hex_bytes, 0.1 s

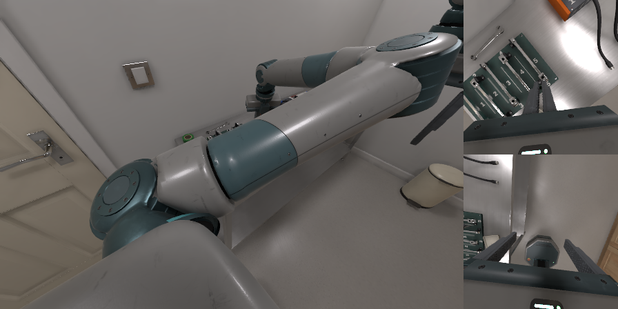R 395 224 345, 0 100 0, 59 0 -81, 128. L 121 408 619, -1 97 23, 100 -1 10, 8. Camera 518, 0 69 73, 100 0 0

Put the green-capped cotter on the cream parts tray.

8008008008008008000007887C48187F572F7C5FF5
